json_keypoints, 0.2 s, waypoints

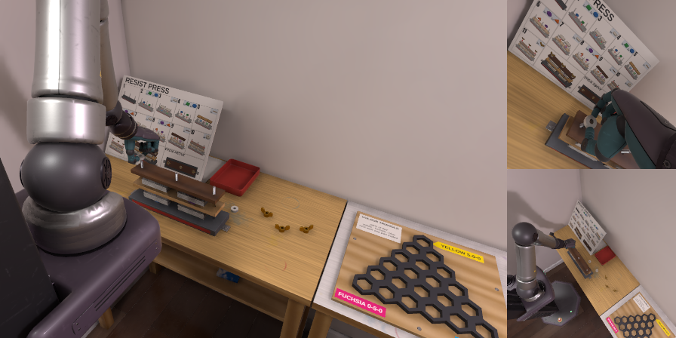R 434 207 145, 0 -1 -100, 100 0 0, 10, tips 17 29 106, 18 62 107, 6 45 62, -10 42 56, -22 42 51. Base. Camera -204 -398 700, 77 30 -56, 41 -91 8
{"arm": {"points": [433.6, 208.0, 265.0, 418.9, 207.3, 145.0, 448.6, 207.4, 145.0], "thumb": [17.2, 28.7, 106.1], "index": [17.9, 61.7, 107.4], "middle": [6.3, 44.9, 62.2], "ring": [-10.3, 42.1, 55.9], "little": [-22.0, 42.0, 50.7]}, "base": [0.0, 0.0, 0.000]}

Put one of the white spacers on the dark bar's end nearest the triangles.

{"arm": {"points": [433.0, 207.7, 257.3, 424.0, 207.1, 137.2, 444.0, 207.2, 137.4], "thumb": [16.9, 30.4, 104.8], "index": [18.4, 56.7, 105.3], "middle": [6.3, 44.9, 62.1], "ring": [-10.1, 42.0, 56.2], "little": [-21.5, 42.0, 50.5]}, "base": [-0.1, 0.1, 0.000]}
